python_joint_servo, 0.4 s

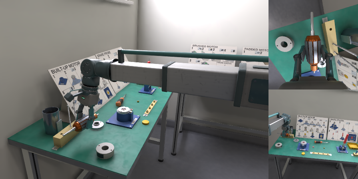R joints 8 87 174 174 11 -81 94, 879 -74 96, 13 18 -97, 97 -23 9, 47. Torso joints 651. Base. Camera 452 498 500, 33 -88 -35, -93 -35 2
arm.servo_j([0.143, 1.518, 0.174, 0.174, 0.200, -1.412, 1.635])
arm.gripper.move(0.047)
torso.move(0.651)
base.move(0.000, 0.000, 0.000)

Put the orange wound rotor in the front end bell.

arm.servo_j([0.144, 1.541, 0.148, 0.148, 0.022, -1.234, 1.460])
arm.gripper.move(0.037)
